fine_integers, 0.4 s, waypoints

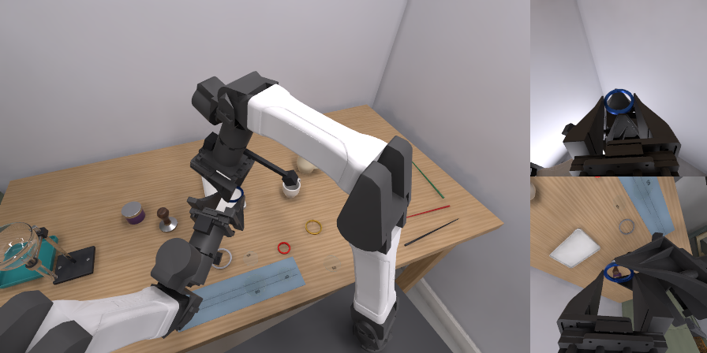R 406 -138 288, 24 28 -93, -64 76 6, 49. L 403 -132 273, 69 -67 26, 70 72 0, 50. Camera 26 -35 747, 62 -30 -73, -43 -90 0
40627,-13759,28846,-9423,26372,2610,4911,40271,-13171,27316,5007,12440,-6583,5010

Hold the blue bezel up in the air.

40544,-13839,28795,-9416,26378,2577,6411,40256,-13210,27224,5084,12546,-6569,4803
